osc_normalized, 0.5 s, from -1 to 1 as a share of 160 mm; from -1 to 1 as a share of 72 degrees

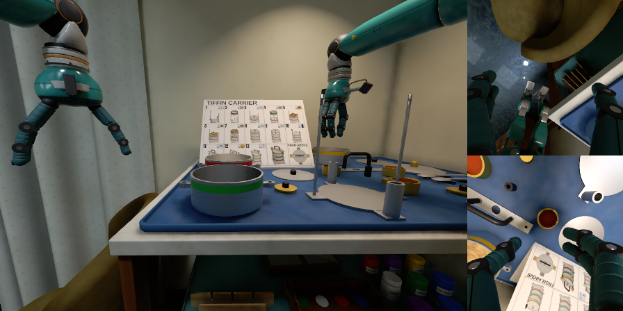R 563 -514 140, 0 0 -100, -25 97 0, 57, tips 0 -42 146, 12 32 147, -12 32 147. L 599 122 106, 0 0 -100, 34 -94 0, 126, tips 0 75 145, 12 -74 147, -12 -74 147. Base. Head -22 9. Camera 186 -34 151, 92 -36 -16, -37 -93 0

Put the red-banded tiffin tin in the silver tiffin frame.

[0.076, -0.081, -0.062, 0.001, -0.001, -0.038, 0.33, 0.000, 0.049, -0.006, 0.000, -0.020, -0.004, 0.000, -0.020, -0.004, 0.000, 0.000, 0.000, 0.000, 0.000, 0.000, -1.00, 0.000, 0.000, 0.000, 0.000, 0.000, 0.000, 0.000, 0.000, 0.000, 0.000, 0.000, 0.000, 0.000, 0.000]
